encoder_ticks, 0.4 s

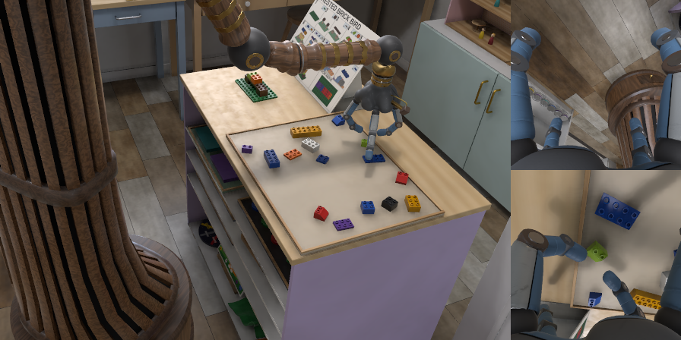R joints 27 26 19 64 -8 -89 -151, 581 -645 834, 0 0 -100, -28 96 0, 41, tips 0 -31 163, 146 0 158, -1 30 163, -145 0 159. L joints -32 24 105 69 -26 -64 85, 429 492 641, 0 0 -100, 85 -53 0, 195, tips 0 110 179, 110 0 179, 0 -110 179, -110 0 179. Torso joints 572. Base. Camera -848 -930 1787, 71 33 -62, 46 -89 5
2359,2346,2266,2780,1953,1032,334,41,0,-31,163,146,0,158,-1,30,163,-145,0,159,1685,2320,3243,2828,1757,1316,3016,195,0,110,179,110,0,179,0,-110,179,-110,0,179,572,0,0,2048

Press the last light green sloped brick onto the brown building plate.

2358,2345,2266,2778,1952,1037,337,41,0,-30,162,145,0,158,-1,30,163,-145,0,158,1685,2320,3244,2828,1757,1316,3016,195,0,110,179,110,0,179,0,-110,179,-110,0,179,572,0,0,2048
